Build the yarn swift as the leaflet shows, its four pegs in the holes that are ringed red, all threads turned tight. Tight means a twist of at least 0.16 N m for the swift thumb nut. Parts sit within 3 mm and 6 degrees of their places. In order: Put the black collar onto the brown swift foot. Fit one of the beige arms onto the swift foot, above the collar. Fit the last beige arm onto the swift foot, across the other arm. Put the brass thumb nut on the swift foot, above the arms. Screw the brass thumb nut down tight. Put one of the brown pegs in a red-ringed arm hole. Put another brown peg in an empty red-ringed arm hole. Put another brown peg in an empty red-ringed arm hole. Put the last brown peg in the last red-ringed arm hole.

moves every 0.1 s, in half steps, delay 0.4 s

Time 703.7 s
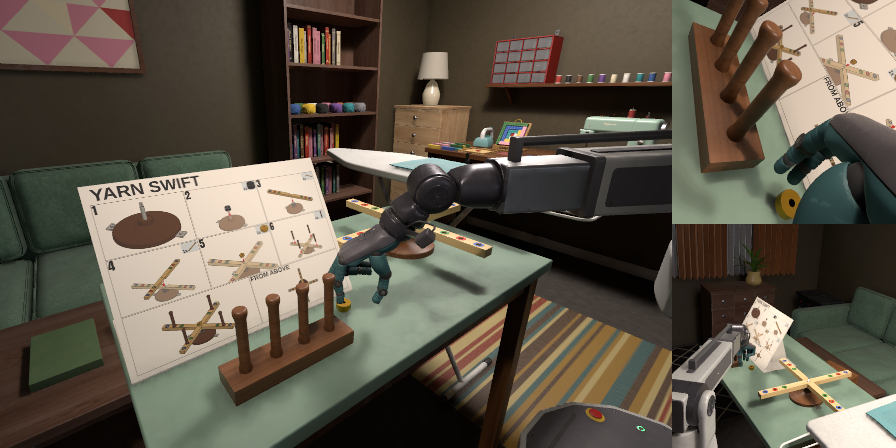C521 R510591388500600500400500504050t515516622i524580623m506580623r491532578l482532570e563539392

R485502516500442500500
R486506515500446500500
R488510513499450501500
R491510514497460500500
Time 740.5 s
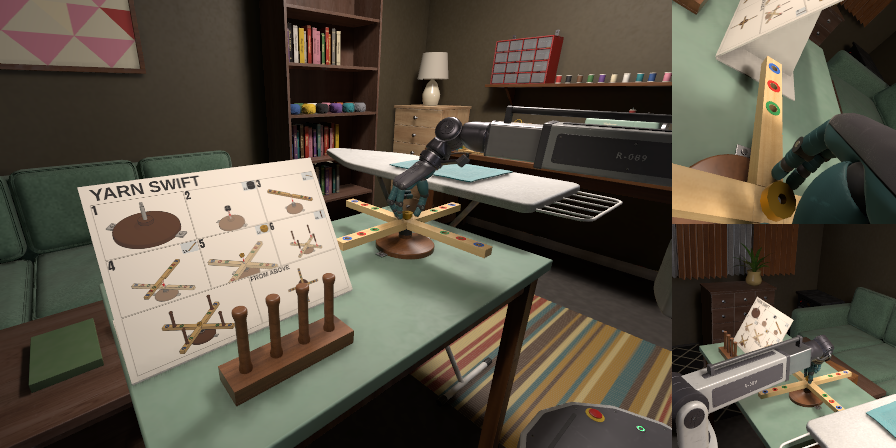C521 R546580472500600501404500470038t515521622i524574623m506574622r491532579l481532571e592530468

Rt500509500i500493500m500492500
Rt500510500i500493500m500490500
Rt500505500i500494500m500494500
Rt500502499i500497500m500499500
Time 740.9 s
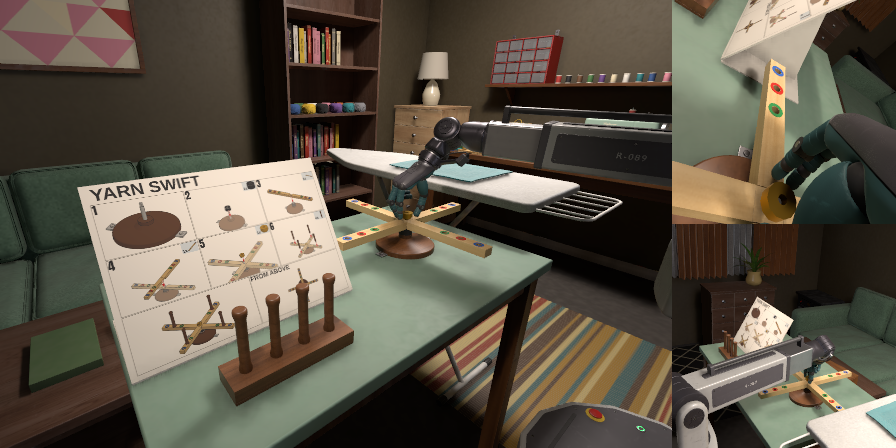C521 R546580472500600500405500469037t515521622i524573623m506574623r491532579l481532571e592530469

Rt501509497i499494499m500496498r500499498l501500499
Rt501516494i499492498m500493496r500499496l502499497
R501500501500504500500t502520493i498489498m500491496l502499496
R501500501500524500500r500499496l502499496
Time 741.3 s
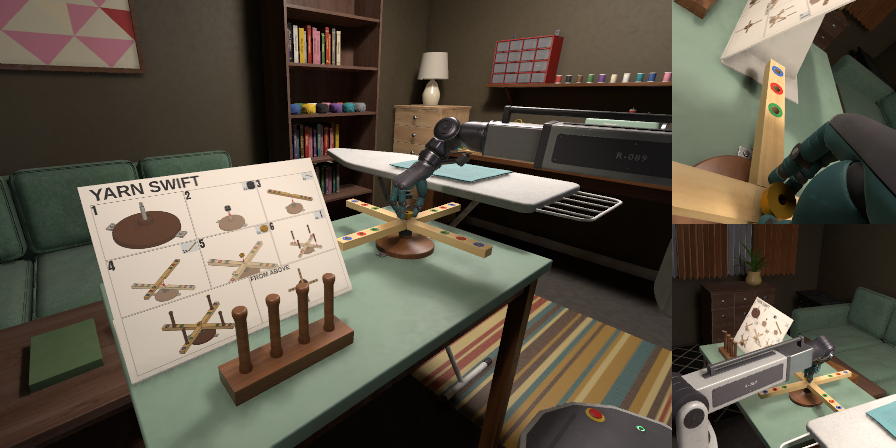C521 R546580472500600500405500469024t515528623i524566623m506567624r491531579l481532571e591530469

R501500501500548500500m499491497r500499496l502499496
R501500501500578500500t502516495i499491498m499492498r500499496l502500496
R501500501500598500500t502514496i499493499m499493498r500499496l501500496
R501500501500606500500t503514495r500499496l501500496
R501502501501608499500t504516495i498492498m500491497r500499496
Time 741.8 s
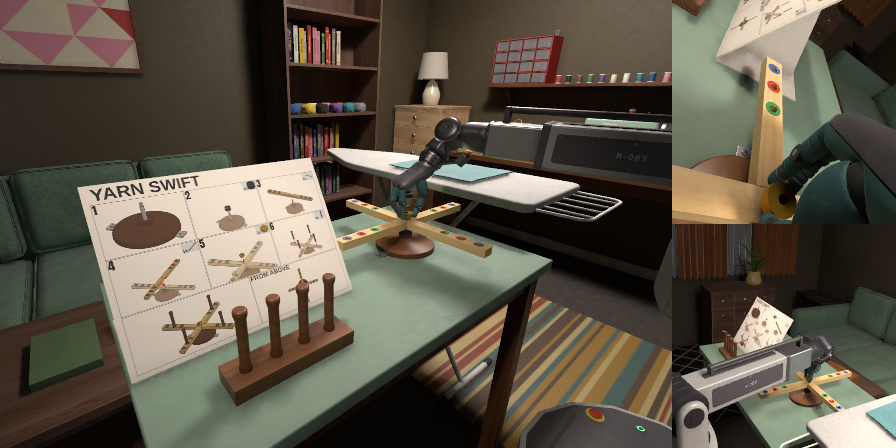C521 R546580472500600499404500472022t515529622i524565623m507566623r491531576l483531567e592530467

R501502501501610499500t504517494i498490498m500490496r500499496l500500497
R501500501501610499500t503518494i498489497m500489496r500499496
R500500503501610499500i498488497r500500496
R500502503501610499500t502517494r500500496l500501499
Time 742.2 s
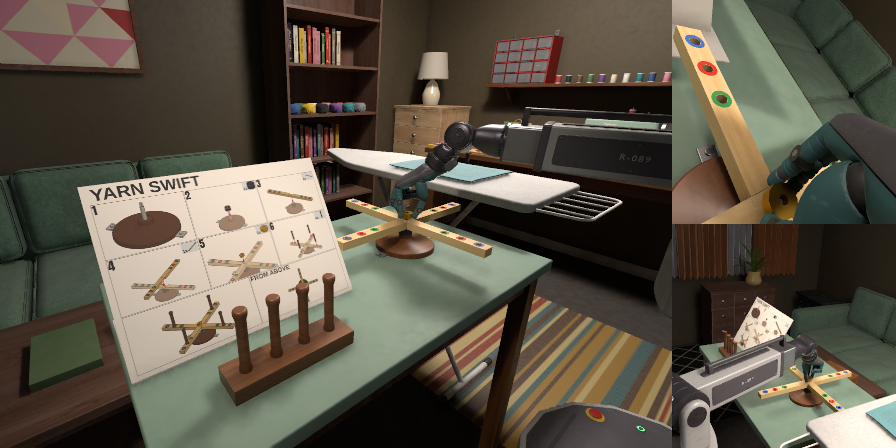C521 R546580471500600499408501540021t514529622i524564623m506567623r492529571l484530561e595530451

R501500501500610497500
R501500501499610499500
R501500501499610499500
R501500501499608499500
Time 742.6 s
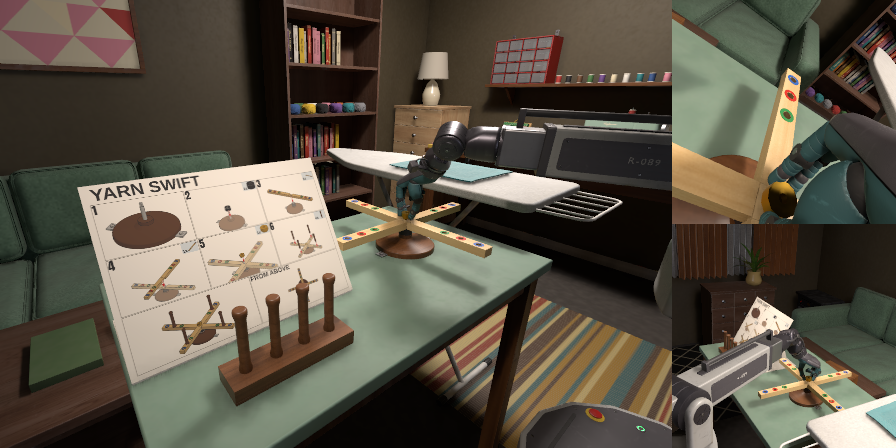C521 R545580471499600499465500594021t515530622i524565623m506567623r492528567l483530558e583530438

R501500501499598499500r500501498l501500500
R501500501499582499500
R501500501497548497500
R500498500499516499500t501515495i498490498m499491497
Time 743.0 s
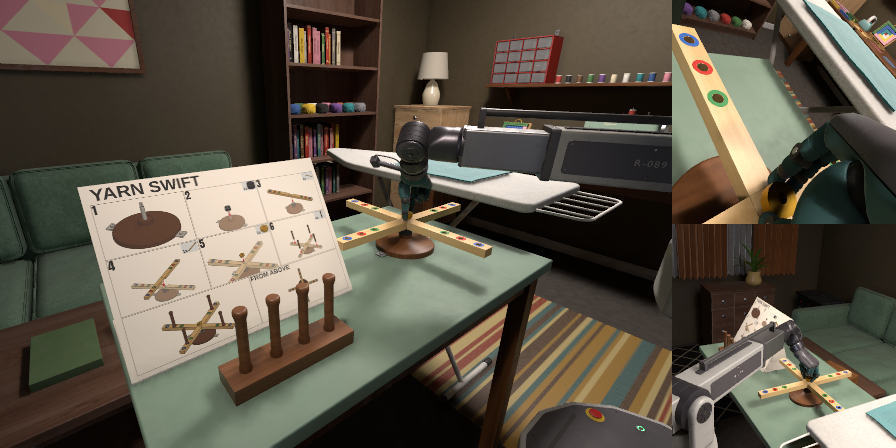C521 R545580472498600500534500594021t516530622i524565623m506567623r492528565l483531557e562529437

R501498499t501517494
Ri498488497m500490496
Rt501513496i499491498m500492497
Rt500505499i500497500m500497499r500500499
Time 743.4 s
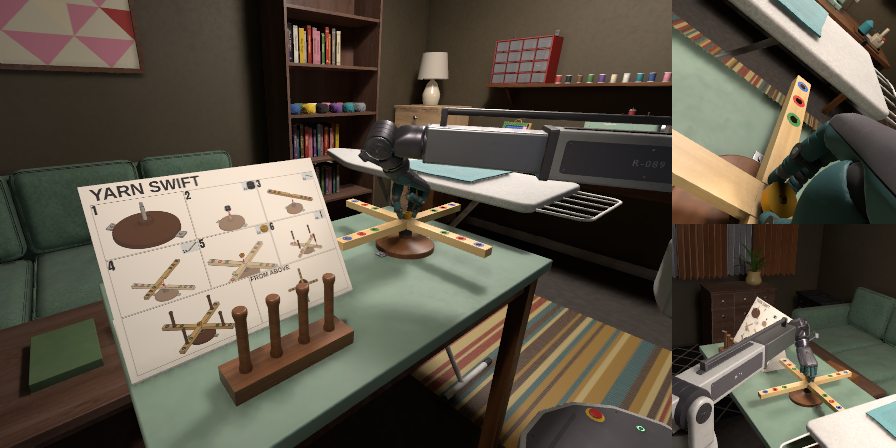C521 R545580472500600501585500552021t516530622i524565623m506566623r492529564l483531556e548529446

Rt500499500i500501500m499500500r500499500
Rm500501500r499500500
Ri499501500m500501500r500501500
R501500501t500499500m500501500r500501500
Rt500497500i499503500m500503500r500500499
Rt499493500i500511500m500506500r500500503l500499503
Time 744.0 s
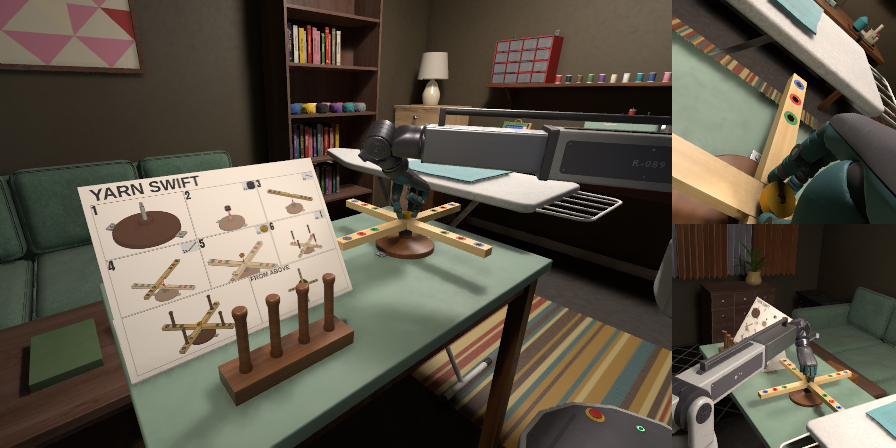C521 R545580472500600501586500551023t516528622i525566623m506567623r492529564l483531556e548529446

Ri500509499r499501505l499500505
Ri500504499r499501506l499501510
Ri500499499l500501509
Ri500498500r500501503l500501503
R501500501500498500500r500501503l500500504
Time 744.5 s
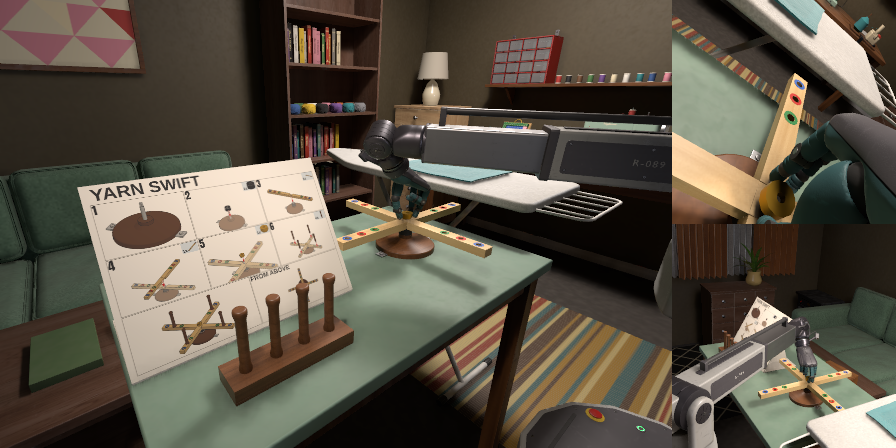C521 R546580472500600501586500552032t516525622i524571624m506571623r492529566l483531557e548529446

R501500501500478500500r500501503l500501504
R501500501500450500500r500501503
R501500501500422500500r500500502
R501500501500404500500r500500502l500501502
